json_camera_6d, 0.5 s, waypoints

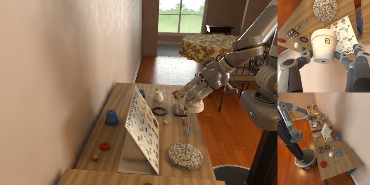R 243 3 894, -44 55 71, -67 32 -67, 64, tips 0 -45 176, 30 99 175, 0 42 178, -30 99 175. Base. Camera 759, 1 -90 -43
{"arm": {"position": [0.243, 0.003, 0.894], "rotation": [0.593, 0.771, -0.232, -0.673, 0.316, -0.669], "gripper": 0.064, "thumb": [0.000, -0.045, 0.176], "index": [0.030, 0.099, 0.175], "middle": [0.000, 0.042, 0.178], "ring": [-0.030, 0.099, 0.175]}, "base": [0.000, 0.000, 0.000]}

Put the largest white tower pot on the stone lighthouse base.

{"arm": {"position": [0.244, 0.033, 0.908], "rotation": [0.593, 0.770, -0.233, -0.673, 0.315, -0.669], "gripper": 0.049, "thumb": [0.000, -0.032, 0.174], "index": [0.030, 0.099, 0.175], "middle": [0.000, 0.024, 0.174], "ring": [-0.030, 0.099, 0.175]}, "base": [0.000, 0.000, 0.000]}
